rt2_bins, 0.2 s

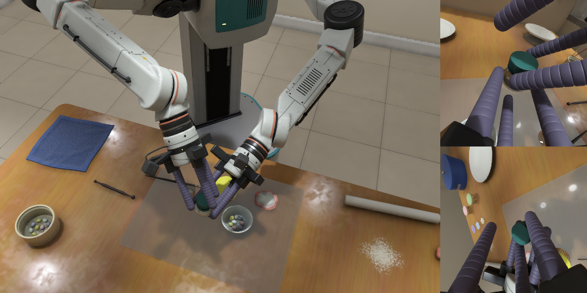R 731 -394 165, 66 8 -75, -27 -91 -33, 54. L 720 -388 110, 37 -86 -34, -73 -50 47, 46. Camera 1114 -543 815, -59 28 -76, 42 91 1

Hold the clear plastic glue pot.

0 127 128 127 124 155 128 137 128 128 128 128 128 128 174
